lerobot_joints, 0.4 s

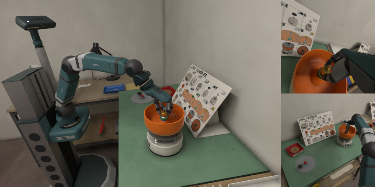R joints 29 24 71 47 11, 635 -300 190, 8 9 -99, 78 -62 0, 11, tips 9 28 125, 20 65 125, 6 44 70. Torso joints 413. Camera 519 -873 575, 3 90 -44, 99 -7 -8
{"j1.pos": 29.4, "j2.pos": 24.1, "j3.pos": 71.3, "j4.pos": 46.9, "j5.pos": 11.2, "grip.pos": 12, "thumb_x.pos": 8.6, "thumb_y.pos": 28.5, "thumb_z.pos": 124.8, "index_x.pos": 20.1, "index_y.pos": 65.4, "index_z.pos": 125.4, "middle_x.pos": 6.3, "middle_y.pos": 44.1, "middle_z.pos": 70.2, "t1.pos": 412.7}

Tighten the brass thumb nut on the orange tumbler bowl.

{"j1.pos": 29.5, "j2.pos": 24.0, "j3.pos": 71.3, "j4.pos": 47.1, "j5.pos": 11.2, "grip.pos": 15, "thumb_x.pos": 16.6, "thumb_y.pos": 25.5, "thumb_z.pos": 124.0, "index_x.pos": 13.8, "index_y.pos": 70.2, "index_z.pos": 125.3, "middle_x.pos": 6.3, "middle_y.pos": 44.1, "middle_z.pos": 70.3, "t1.pos": 412.7}
